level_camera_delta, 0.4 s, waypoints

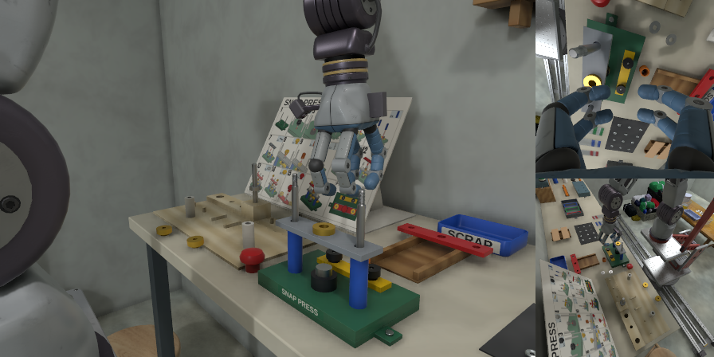R 113 142 516, 6 100 -6, 61 1 79, 33, tips 19 -25 131, 18 25 131, -18 25 131, -18 -25 130. Camera 1104, -1 22 97, 100 2 0

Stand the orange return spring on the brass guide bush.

R520530520499444496501t500499500i500500500m500501500r500500500
